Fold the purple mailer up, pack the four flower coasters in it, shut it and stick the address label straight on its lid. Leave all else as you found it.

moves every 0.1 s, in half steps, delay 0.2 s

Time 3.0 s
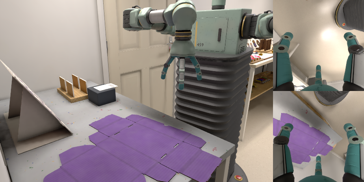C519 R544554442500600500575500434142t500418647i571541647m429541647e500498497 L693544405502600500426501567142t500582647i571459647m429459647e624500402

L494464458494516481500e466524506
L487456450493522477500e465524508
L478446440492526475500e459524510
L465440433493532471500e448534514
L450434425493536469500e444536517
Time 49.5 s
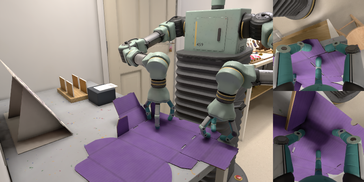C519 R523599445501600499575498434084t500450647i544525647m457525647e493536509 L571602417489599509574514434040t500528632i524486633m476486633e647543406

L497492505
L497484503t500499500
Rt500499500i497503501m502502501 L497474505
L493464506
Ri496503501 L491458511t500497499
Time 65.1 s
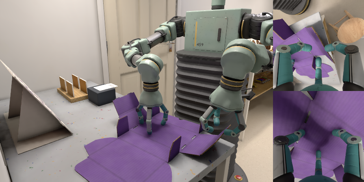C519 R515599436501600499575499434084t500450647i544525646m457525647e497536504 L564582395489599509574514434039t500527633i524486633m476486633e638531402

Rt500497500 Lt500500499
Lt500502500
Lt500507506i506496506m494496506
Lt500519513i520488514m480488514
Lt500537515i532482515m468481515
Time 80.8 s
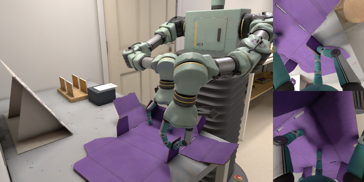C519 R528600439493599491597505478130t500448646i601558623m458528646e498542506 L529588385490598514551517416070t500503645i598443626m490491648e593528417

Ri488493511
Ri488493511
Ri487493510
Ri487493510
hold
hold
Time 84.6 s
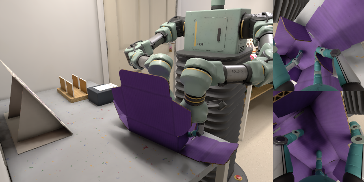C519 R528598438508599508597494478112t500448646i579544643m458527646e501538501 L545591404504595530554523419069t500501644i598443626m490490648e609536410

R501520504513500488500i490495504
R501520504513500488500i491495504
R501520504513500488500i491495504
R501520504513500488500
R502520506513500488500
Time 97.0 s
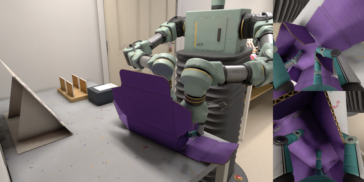C519 R528599439502600501598498479079t500447647i535520646m458525646e500539503 L545591404504595530554523419069t500501643i598443626m490490648e609536410

hold
R497520505507500496500
R497520505510500493500
R497518503512500492500
R497518503514498490500
R497518503514498490500
R497518503514500490500
R497518503514500490500i492496498
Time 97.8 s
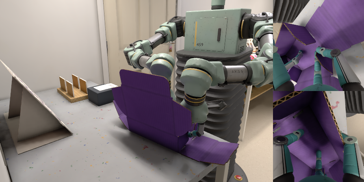C519 R528599439505600504598496479079t500447647i535520647m458526646e500538502 L545591404504595530554523419069t500501643i598443626m490490648e609536410

R497518505515500487500i491495498
R499518504515498487500i489494498
R499518504515498487500
R499518504515498487500i488493497
R499518504515498487500
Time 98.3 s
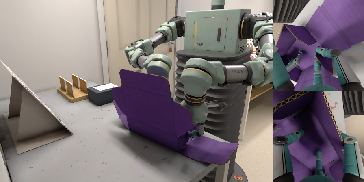C519 R528598438510599511597492478079t500448646i535521648m458526646e502537499 L545591404504595530554523419069t500501643i598443626m490490648e609536410

R499520504515500487500
R499520504515500487500
R499520504514500485500
R499520504514498485500
R500520506
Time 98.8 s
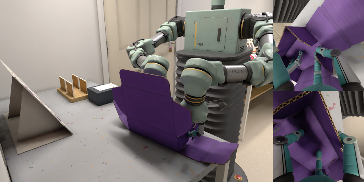C519 R528598438515597517597489477079t500448646i535520648m458526646e505536497 L545591404504595530554523419069t500501643i598443626m490490648e609536410

R500520506510498491500
hold
hold
R502522508
L501502502498500501500
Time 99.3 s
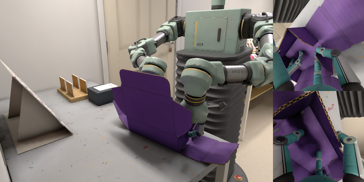C519 R527597438518596520596487477079t500448646i535521648m458527646e506535495 L545591404504595530554523419069t500501643i598443626m490490648e609536410

L506506505490500509500
L510512505480498518500
L515518508472498525500
L513518509471498528500
L509512508479500519500
L504506505488500510500
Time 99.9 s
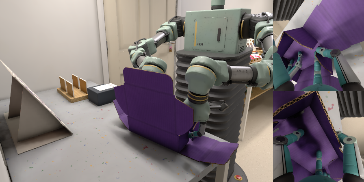C519 R527597438518596520596487477079t500448646i535520648m458526646e506535495 L546593405494598519552519417069t500501643i598443626m490490648e620542408

hold
hold
hold
Lt500502500i496502504
Lt500504501i488507511
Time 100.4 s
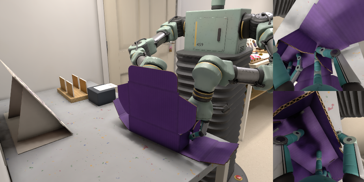C519 R527597438518596520596487477079t500448646i535520648m458526646e506535495 L547594405487599511551516416069t500501643i598443626m490490648e624544408

Lt500505501i488507511
Lt500502500i490506509
Lt500498498i489507509
Lt500492497i487508509
Li487508509
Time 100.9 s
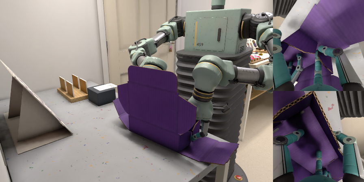C519 R527597438518596520596487477078t500448646i534520647m458526646e506535495 L547594405487598512551517416063t500508645i588449636m492494647e624544408

hold
hold
hold
R503510510498500501500t500505500i499499499m503496500
R505498511490500509500t500512500
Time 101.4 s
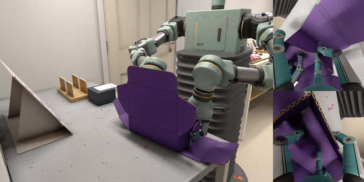C519 R527597438518596520596487477077t500448646i533519647m458526646e506535495 L547594406487598512551517416059t500505645i584452640m491493648e624543408

R509478516485500513500 Li500499499
R510450518487498512500t500505500m504497501
R510410518484498511500t500503500m504497500
R502388520486502510500m504498500 Lt500496498i498501501
R479400519486516508500t500503500i498499500m504498500
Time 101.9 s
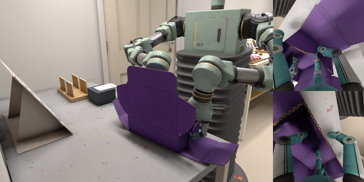C519 R529591440510599511597493479066t500458646i532519646m462522646e499531500 L547595405487598512551517416061t500504644i586450637m492492647e624543408

R454432520489530503500t500510498i489494497m513493498e458464540
R437460519489538497500t500500501i503501500m501499500 Li498501501
R430468519488542495500t500498501
R430470519488542495500t500495501
R430468519489544497500
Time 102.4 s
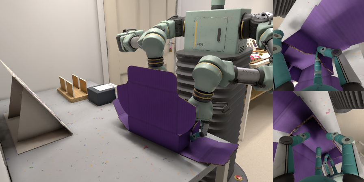C519 R519576443508600499591492460058t500462647i531518646m468519646e489522509 L547595405487598512551517416060t500504644i586451637m492492647e624543408

R432468518489544497500
R431470521488540495500
R428476538484528490500
R424486559482514482500
R419490572479504477500
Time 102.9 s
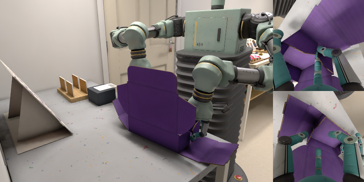C519 R504570447510599487575485435064t500460647i535519646m465520646e481520522 L547595405487598512551517416060t500504644i586451637m492492647e624543408

R421494576478498475500
R428500568482498480500
R438510558
R446514550494500493500
R453516545
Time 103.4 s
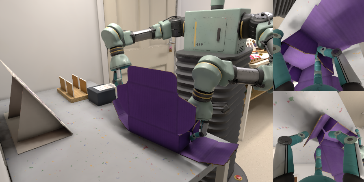C519 R489569460523594474570465438064t500460647i535520646m465520646e474525543 L547595405487599511551516416060t500504644i586451637m492492647e624544408

R468510533
R484504517
hold
R502498501500500500500
hold
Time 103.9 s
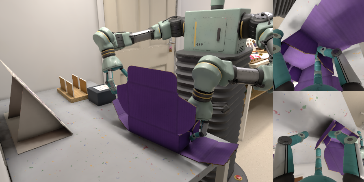C519 R481572468525593472570463439064t500460647i535519646m465520646e473528553 L547595405487599511551516416060t500504644i586451637m492492647e624544408

hold
L500498500
L498496501
hold
L500496500
hold
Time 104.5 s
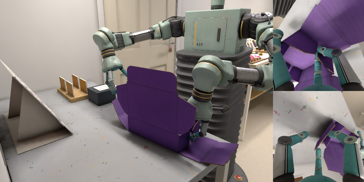C519 R481572468525593472569463439064t500460647i535519646m465520646e473528553 L546594405487599511551516416060t500504644i586451637m492492647e624543408

hold
R500504494t500503500i497499500m502499500
R499516490500498500500t500512500i490495500m510495500
R498542488497498497500
R505558488494498493500t500503499i496498499m503498499
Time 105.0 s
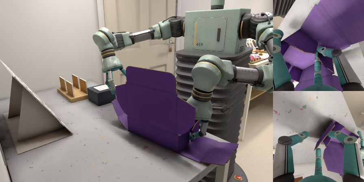C519 R481573467526593472570463439057t500464647i532518646m468519646e473528553 L546594405487599511551516416060t500504644i586451637m492492647e624543408

R530540474491500490500t500510497i487493496m512493496
R555504454490500488500t500502500i499499500m501499500
R575474438488500489500t500509498i491495497m509495498
R580468432488500487500t500513496i485491494m515492494e515518445
R575484436482498480500t500497501i503501502m498502502
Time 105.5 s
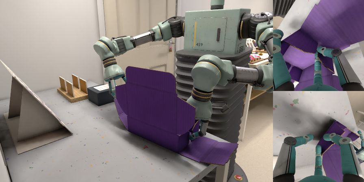C519 R486579461531589468567455441035t500474645i522513645m478513645e475534551 L546594405487599511551516416060t500504644i586451637m492492647e624543408

R564504443475498474500m492505504
R553522455478498475500m487508506
R543528464484500482500m490506503
R536530473500500500500i502502500m493504502
R529528479513502515500i501501500
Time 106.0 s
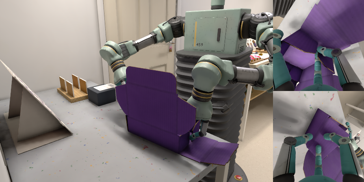C519 R502579447546577456559437450040t500472646i524513647m475515647e480544542 L546594405487599511551516416060t500504644i586451637m492492647e624543408

R524522482523502529500m497501501
R519520488529502533500m499500500
R514518490532502536500i503500502m503498499
R510516493532502536500m504498498
R507514496529502533500i504500502m504498499
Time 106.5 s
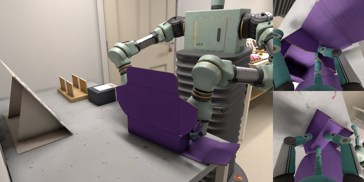C519 R506584443532589468568455441042t500472646i522515645m471516648e481539532 L546594405487599511551516416060t500504644i586451637m491492647e624543408

R504514499523502529500
R502512499520502523500i503498501
R502512499516500520500i503497501m501499500
R501510502513500515500
hold
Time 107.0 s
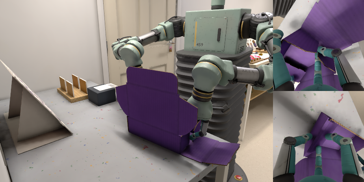C519 R507586442514597483573478435041t500472646i524516647m475515647e484533522 L547594405487599511551516416060t500504644i586451637m491492647e624543408

Ri502497500
Ri502496500
Rm501498499
hold
R501506504504500505500
R502522501513500515500i501496500
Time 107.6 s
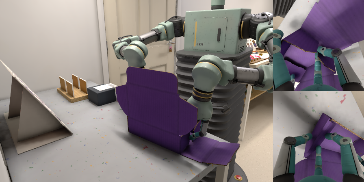C519 R507587442510599487574484434041t500472646i525515647m476515647e485532519 L547594405487599512551517416060t500504644i586450637m491492647e624543408

R504536499523500527500i501496500m500499500
R503544497529502533500
R503538497529502533500
R504530499526502532500
R502518501520500525500i499497499m500500501
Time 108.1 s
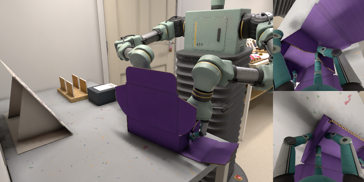C519 R508594442496600500574503433040t500472646i526513647m476513646e492530508 L546594405487599511551516416060t500504644i586450637m492492647e624543408

R499510502513500515500
Ri499497499
hold
Rt500502500m499499500
hold
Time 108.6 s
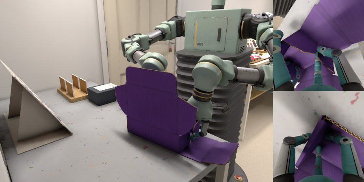C519 R508597441483598511573520434041t500471647i525514646m476515647e497529502 L547594405487598511551517416061t500504644i585450636m492492647e624543408

Rt500501500i496497500m505496499
hold
R496502507t500500499i496498500
Ri495497500m505495500
R494504508i495496500
Rm505495499
Rt500499500i495495499m506494499
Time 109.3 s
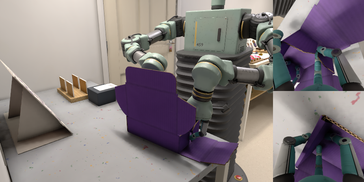C519 R508597442483598511573520434039t500470646i522515647m479515648e497529502 L547594405487598512551517416061t500504644i585450636m492492647e624543408

R494504508i494495499m506494499
Rm506494499
R492506509i494495499m506494499
Ri494495499m507493498
Ri494495499m507493498
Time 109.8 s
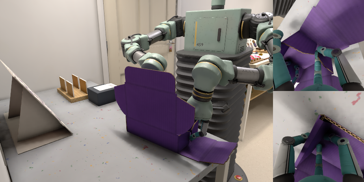C519 R508597442483598511573520434035t500468647i520512648m482513648e497529502 L547594405487599511551516416061t500504644i585450636m492492647e623543408

Rt500501500i495494499m506494499
Ri495495499m505494499 L501498502
Rt500501500i495496500m506495499
Ri495496499m506495498
Ri495496499m506495498
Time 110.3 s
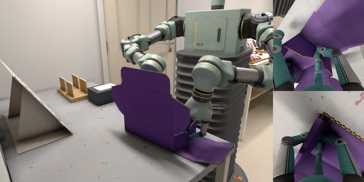C519 R507598442482598511573521434026t500466647i513509647m489508648e496530503 L547594405487599511551516416057t500503644i584451638m493494646e624543408

Ri494495499m506495499
hold
Ri494495499
Rt500506498i495496497m506495496
Rt500515495i485490489m516489488
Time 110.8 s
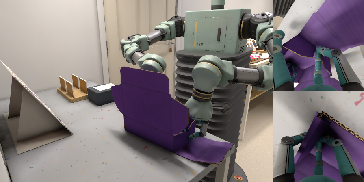C519 R507598442482598511573521434021t500464648i509506648m493506648e496530503 L547594405487599511551516416057t500503644i584451638m493494647e624543408

Rt500524491i476485480m525484479
Rt500527490i474483477m527482476
hold
Ri474487479m527486478 Li500500499
Ri475489481m526488480
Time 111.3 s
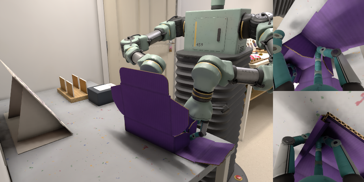C519 R506598443483598512573521434006t500478643i506499645m496499645e496530503 L546594405487599511551516416057t500503644i584451638m493494647e624543408

Rt500507498i487495493m513494492
R501498502t500499500i499500500m499500500 Li500499500
R502500501t500498500i501501500m498501500
Rt500497499i502501499m498501499
R504500501t500497500i503502499m498502499
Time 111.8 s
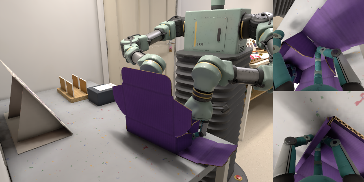C519 R507598442483598511573520434009t500476644i507500646m494500646e496530503 L546594405487599511551516416057t500503644i584451637m493494647e624543408

R504498499t500490501i512508500m489508500
R500476500497502497500t500479502i523516501m476516501
R491442505491504492500t500479502i524517502m474517502
R484410509485504484500t500488501m481513501
R483400512483502478500t500498500
